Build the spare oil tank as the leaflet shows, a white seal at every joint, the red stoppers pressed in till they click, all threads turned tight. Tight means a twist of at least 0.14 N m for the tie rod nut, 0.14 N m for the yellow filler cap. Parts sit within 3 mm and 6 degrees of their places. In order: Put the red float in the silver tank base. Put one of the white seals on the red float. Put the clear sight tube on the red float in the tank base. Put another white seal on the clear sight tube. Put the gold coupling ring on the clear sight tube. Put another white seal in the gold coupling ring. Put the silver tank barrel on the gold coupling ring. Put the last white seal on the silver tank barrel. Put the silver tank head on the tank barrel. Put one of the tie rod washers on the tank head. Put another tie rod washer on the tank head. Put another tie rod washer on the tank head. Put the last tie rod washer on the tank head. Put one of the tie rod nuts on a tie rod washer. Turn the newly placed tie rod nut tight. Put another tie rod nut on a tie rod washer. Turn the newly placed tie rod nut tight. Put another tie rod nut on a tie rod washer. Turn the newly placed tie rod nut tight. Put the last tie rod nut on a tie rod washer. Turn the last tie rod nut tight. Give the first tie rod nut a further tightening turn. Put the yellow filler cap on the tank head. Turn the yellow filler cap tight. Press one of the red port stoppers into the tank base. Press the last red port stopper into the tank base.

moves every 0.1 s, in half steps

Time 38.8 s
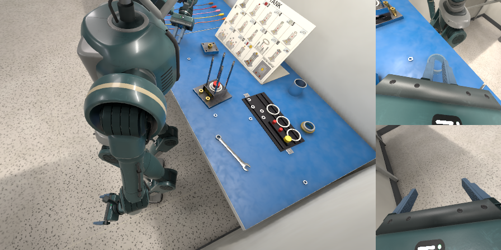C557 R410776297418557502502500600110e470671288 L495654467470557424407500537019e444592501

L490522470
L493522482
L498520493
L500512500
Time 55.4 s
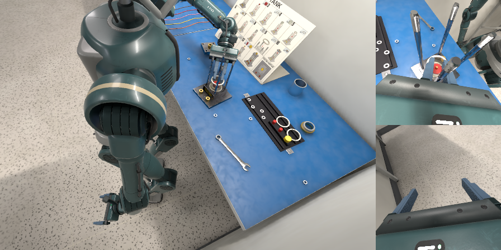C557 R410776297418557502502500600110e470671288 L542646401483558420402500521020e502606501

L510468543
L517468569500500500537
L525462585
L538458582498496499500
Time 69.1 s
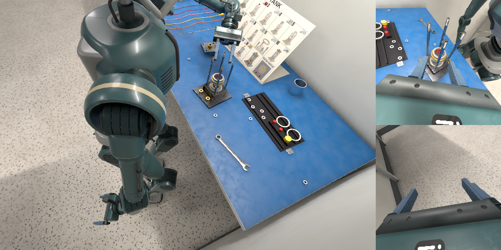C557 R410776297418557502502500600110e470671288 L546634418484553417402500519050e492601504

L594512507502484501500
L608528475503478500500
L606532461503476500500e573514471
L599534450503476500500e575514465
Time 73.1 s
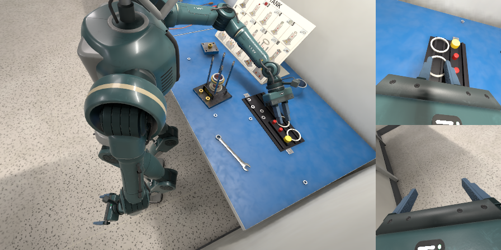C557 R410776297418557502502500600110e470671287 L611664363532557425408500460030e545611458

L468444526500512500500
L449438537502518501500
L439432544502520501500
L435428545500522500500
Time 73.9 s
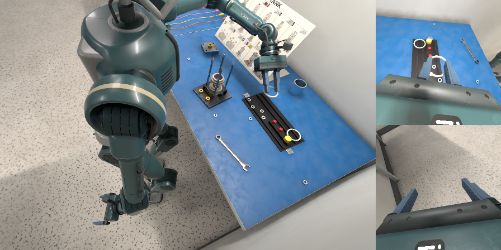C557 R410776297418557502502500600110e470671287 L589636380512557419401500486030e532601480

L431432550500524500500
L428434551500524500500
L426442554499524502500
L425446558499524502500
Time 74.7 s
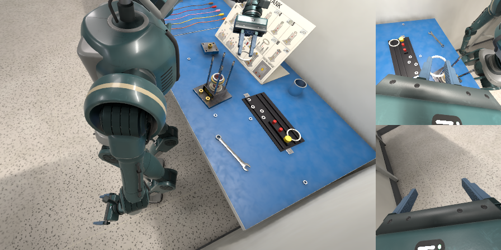C557 R410776297418557502502500600110e470671288 L559616403487558419401501517030e512597497

L477496517499508502500
hold
hold
hold
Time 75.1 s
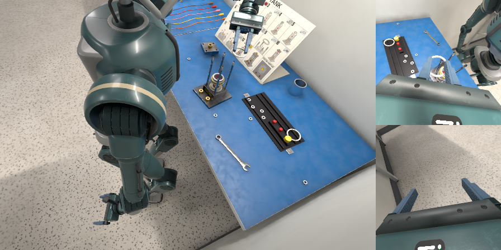C557 R410776297418557502502500600110e470671287 L556615405483557420402500520030e510597498

hold
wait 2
L473502492
L445504483
L430510479
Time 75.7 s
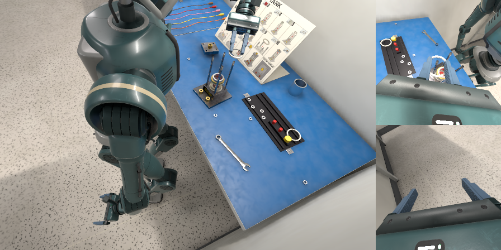C557 R410776297418557502502500600110e470671287 L552615404483557420402500520030e507597499

L435520480
L460540487e477504507
L485560496e489506504
L498580499
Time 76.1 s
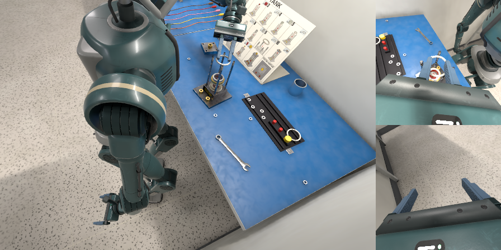C557 R410776297418557502502500600110e470671288 L542621400484557420402500520030e502598501

L500590500
L500574500
L502550501
L500526500
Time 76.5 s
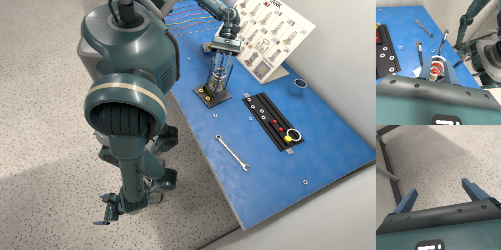C557 R410776297418557502502500600110e470671288 L541638400483557419402500520030e502602501

hold
hold
hold
hold
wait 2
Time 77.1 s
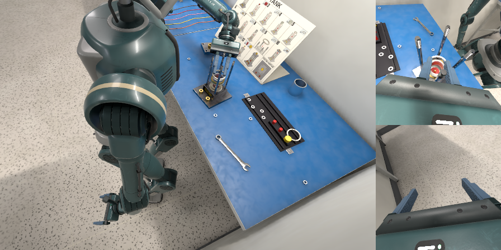C557 R410776297418557502502500600110e470671288 L541639400483557420402500520030e502602501

L502504501
L502510501
L500512500
L500510500
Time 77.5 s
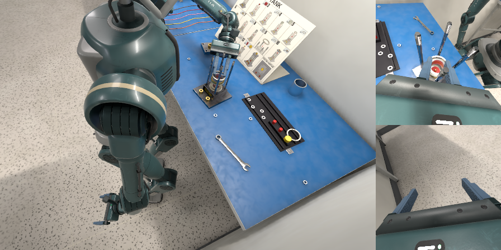C557 R410776297418557502502500600110e470671288 L541641400483557420402500520030e502603501

L500506500
hold
hold
hold
L500500500501500498490
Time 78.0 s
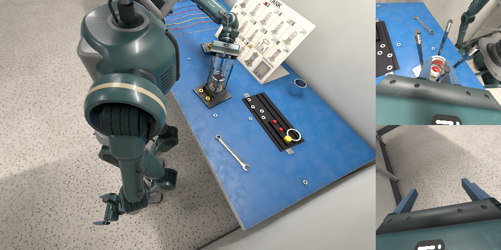C557 R410776297418557502502500600110e470671288 L541642400483557420402500520030e502603501

L500500500501500498490
hold
hold
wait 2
L501486506
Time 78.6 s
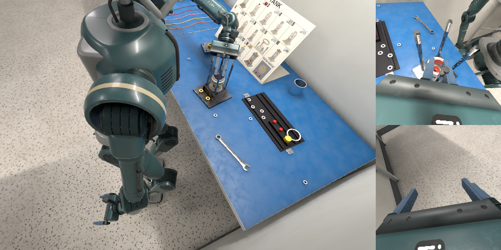C557 R410776297418557502502500600110e470671288 L541642400484558420402501520020e502603501

L503474515
L508468539
L514470564
L521468584
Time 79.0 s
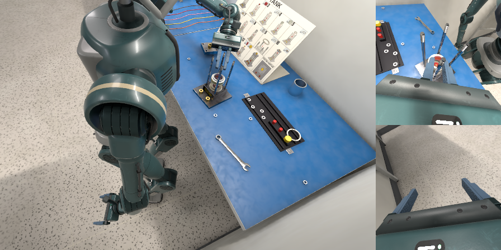C557 R410776297418557502502500600110e470671288 L543637406484558420402501520020e497601503

L526466584499496502500
L544470551499482502500
L559478512500470500500
L567484489500464500500
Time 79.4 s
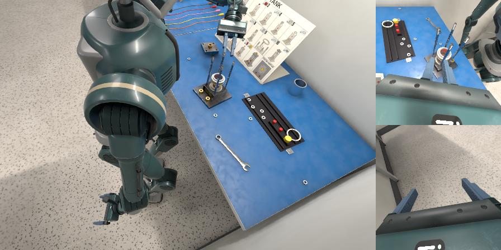C557 R410776297418557502502500600110e470671288 L552630419493557418400500509020e493600504

L567488481500462500500
L566490483500462500500
L566492483500462500500
L566494483500460500500e524492496
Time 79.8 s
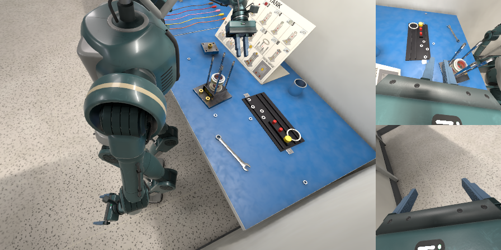C557 R410776297418557502502500600110e470671288 L564628416512558419401500485020e497600503

L566494483500460500500e526490492
L567494486498462499500e529492492
L567498486500462500500e531492489
L567500489500462500500e534490486
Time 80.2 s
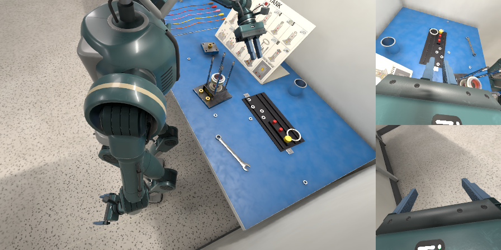C557 R410776297418557502502500600110e470671288 L580627412537558427411500455020e503598501

L565500487500462500500
L564504489500462500500
L564504489500460500500
L565506492500460500500
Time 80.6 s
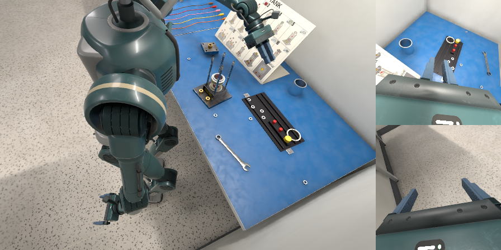C557 R410776297418557502502500600110e470671288 L594628410555558440426500432020e512596497

L565506492500462500500
L565510492500462500500
L565514494500460500500
L564516496500460500500
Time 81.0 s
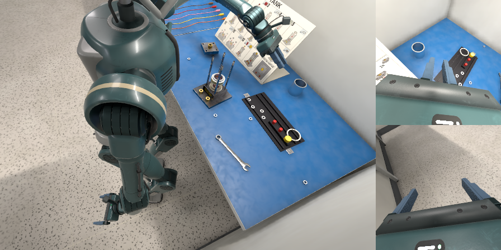C557 R410776297418557502502500600110e470671288 L606629408568558455445500417020e522596490

L562518498498460499500e550508455
L558522500498462499500
L557526501500462500500
L553530503500460500500
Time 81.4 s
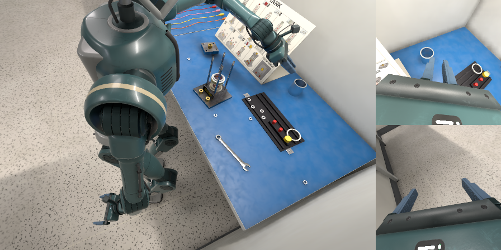C557 R410776297418557502502500600110e470671287 L620634408579557478473500404020e532599480

L550536503500460500500
L547540508500462500500
L541542509500462500500
L534542511500466500500
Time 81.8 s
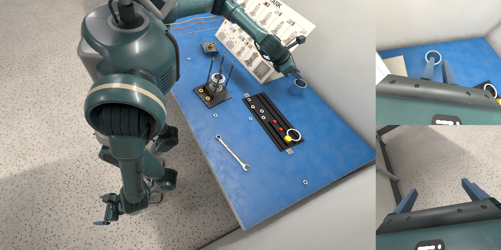C557 R410776297418557502502500600110e470671287 L629641409582558498498500400020e540604469

L527536508501472498500e523516454
Re499500502 L515522507501484498500e512504474
L503508502500494500500
L499500502
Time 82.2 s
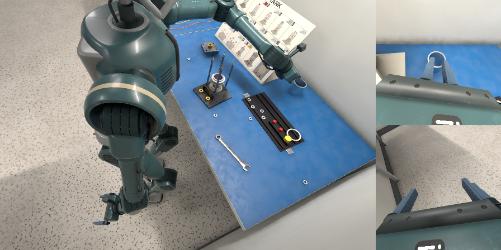C557 R410776297418557502502500600110e470671287 L633648411581557512515500401020e543606463

hold
hold
hold
hold
L518506503
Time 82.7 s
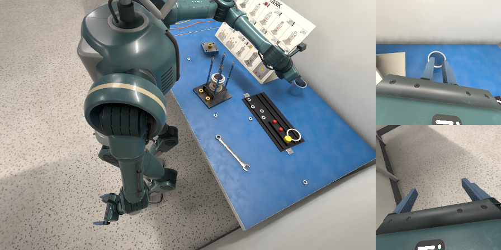C557 R410776297418557502502500600110e470671287 L633647411581557512515500401020e543606463

L534514506
L539522508
L532522507
L519520505
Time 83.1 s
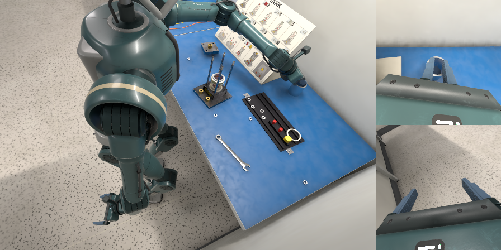C557 R410776297418557502502500600110e470671287 L641652412581558512515500401020e545608459

L507518500
L500512500
L500504500500500500513
L500500500
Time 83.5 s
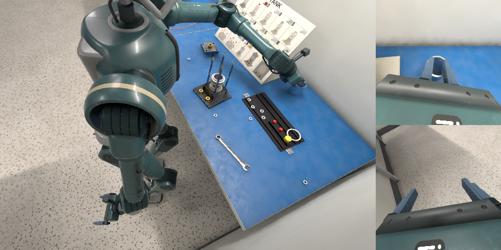C557 R410776297418557502502500600110e470671287 L641654412581558512515500401026e545609458

hold
hold
hold
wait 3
L492480497500506500500
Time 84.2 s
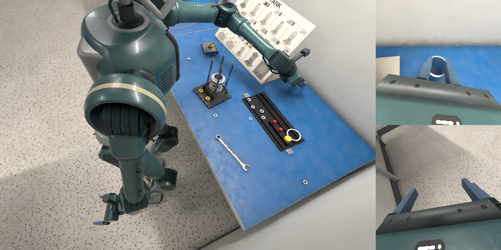C557 R410776297418557502502500600110e470671287 L641654412581558512515500401029e545609458

L485462493500512500500
L470452490498522499500
L458458485500532500500
L452460483500536500500
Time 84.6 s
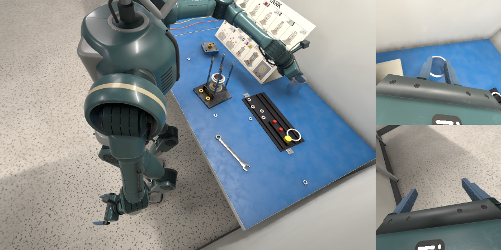C557 R410776297418557502502500600110e470671287 L634645409582558497496500400029e542605466

L451460482500538500500
L448462485500538500500e467472553
L449462488500538500500e465470549
L447462490500538500500e466474547
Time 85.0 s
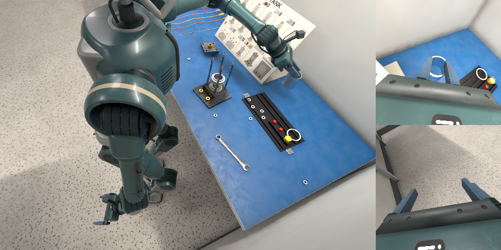C557 R410776297418557502502500600110e470671287 L625637407579557478473500404029e535600477

L447462490500538500500e463474542
L447464490500538500500
L447464490500536500500
L445462490500536500500
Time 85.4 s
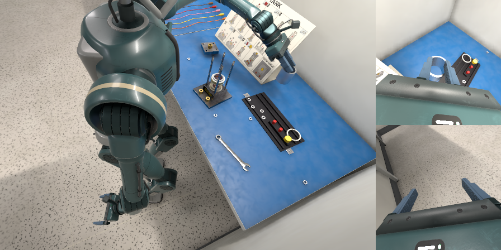C557 R410776297418557502502500600110e470671288 L612629404568557455445500416029e527595485

L443462492500538500500
L444464494500538500500
L444464494500538500500
L442464493500538500500
